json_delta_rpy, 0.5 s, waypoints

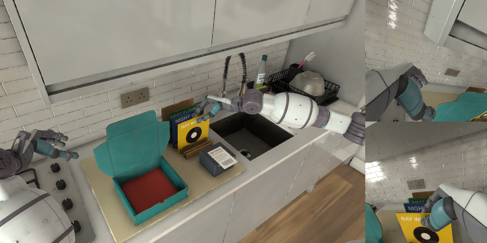R 873 4 183, 13 72 -69, 98 0 18, 2, tips 22 45 153, 30 67 155, 6 67 154. L 798 557 298, 17 -75 -64, -98 -22 0, 70, tips 21 -13 154, 30 -103 155, 6 -104 155. Camera 128 511 837, 69 -39 -60, -48 -88 2

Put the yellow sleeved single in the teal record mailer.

{"right": {"position": {"x": -26.9, "y": 0.5, "z": 52.3}, "rotation": {"roll": 0.4, "pitch": -4.2, "yaw": 0.0}, "grip": 0.00, "thumb": {"thumb_x": 1.9, "thumb_y": 23.1, "thumb_z": -8.2}, "index": {"index_x": -0.6, "index_y": -12.2, "index_z": -6.4}, "middle": {"middle_x": 1.0, "middle_y": -8.0, "middle_z": -3.0}}, "left": {"position": {"x": 0.0, "y": -0.2, "z": 0.1}, "thumb": {"thumb_x": -0.1, "thumb_y": -0.4, "thumb_z": 0.0}, "index": {"index_x": 0.0, "index_y": -0.3, "index_z": 0.2}, "middle": {"middle_x": 0.0, "middle_y": -0.2, "middle_z": 0.0}}}
